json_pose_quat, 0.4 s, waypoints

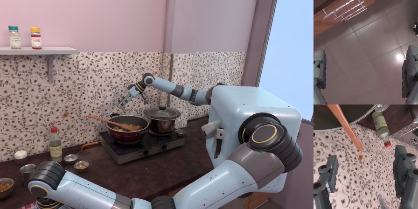R 549 -508 338, 70 9 -71, 11 97 23, 80. L 612 248 202, 10 -25 -96, -99 -8 -8, 104. Camera 341 759 782, -1 -95 -32, -100 -1 6
{"right": {"position": [0.549, -0.508, 0.338], "rotation": [0.370, 0.096, 0.920, 0.087], "gripper": 0.080}, "left": {"position": [0.612, 0.248, 0.202], "rotation": [0.060, 0.725, -0.675, 0.123], "gripper": 0.104}}

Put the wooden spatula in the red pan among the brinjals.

{"done": true}
